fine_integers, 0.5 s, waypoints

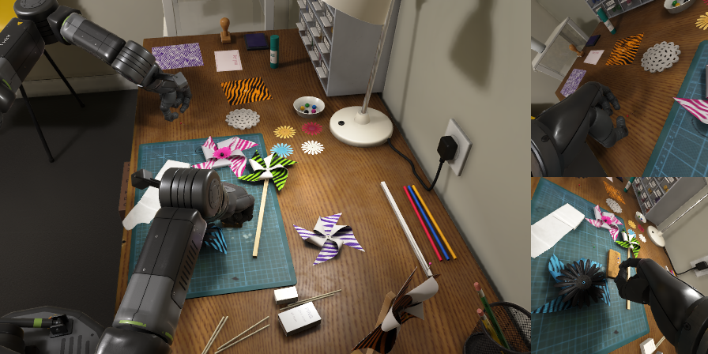R 565 -54 800, 0 0 -100, 58 82 0, 0, tips 33 78 94, 29 110 121, 5 40 64, -10 37 59, -22 38 55. L 513 369 772, -1 -1 -100, -62 -78 2, 6, tips 18 -32 106, 18 -62 108, 6 -44 74, -10 -40 66, -21 -39 60. Camera 520 -628 1454, 16 72 -68, 98 -22 0
56497,-5398,80019,-9514,-29940,50,0,3254,7782,9413,2852,11011,12102,517,4008,6371,-975,3726,5853,-2214,3792,5457,51327,36914,77160,29512,-10308,-110,572,1753,-3197,10595,1828,-6178,10773,624,-4361,7437,-955,-4007,6639,-2128,-3919,5975

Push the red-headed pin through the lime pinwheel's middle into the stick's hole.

56508,-5404,80021,-9516,-29941,51,0,3275,7755,9422,2864,10925,12171,585,4070,6364,-971,3761,5899,-2197,3796,5448,51434,36741,76164,29515,-10307,-113,617,1755,-3188,10596,1853,-6191,10774,619,-4381,7488,-960,-3986,6666,-2092,-3849,5920
